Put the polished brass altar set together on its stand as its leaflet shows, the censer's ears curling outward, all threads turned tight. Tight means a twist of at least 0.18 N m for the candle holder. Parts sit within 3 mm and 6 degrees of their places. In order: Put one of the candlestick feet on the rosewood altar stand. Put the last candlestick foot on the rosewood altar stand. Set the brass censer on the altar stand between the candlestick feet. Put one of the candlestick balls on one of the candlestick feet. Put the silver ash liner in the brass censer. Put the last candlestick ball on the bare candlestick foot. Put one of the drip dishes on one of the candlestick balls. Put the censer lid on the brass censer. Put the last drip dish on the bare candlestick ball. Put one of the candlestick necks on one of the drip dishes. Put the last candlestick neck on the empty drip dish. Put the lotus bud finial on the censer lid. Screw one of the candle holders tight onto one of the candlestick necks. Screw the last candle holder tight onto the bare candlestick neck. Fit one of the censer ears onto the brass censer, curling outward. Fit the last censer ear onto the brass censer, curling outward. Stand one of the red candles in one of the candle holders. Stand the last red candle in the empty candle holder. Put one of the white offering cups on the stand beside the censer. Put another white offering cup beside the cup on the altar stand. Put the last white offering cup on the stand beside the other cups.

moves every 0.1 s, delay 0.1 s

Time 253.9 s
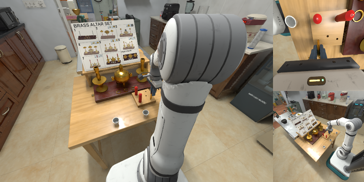C543 R527619372500600500464499593009e524517290 E477543

R500498500
hold
hold
hold
R498491502
R495482507
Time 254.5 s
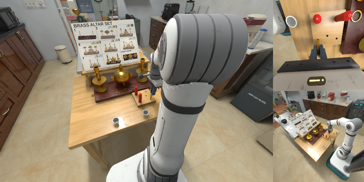C543 R527618372500600500464500593009e524517289 E477543

R486477518
R477476530500500499500
R471478539
R469481542
R468483542501500500500
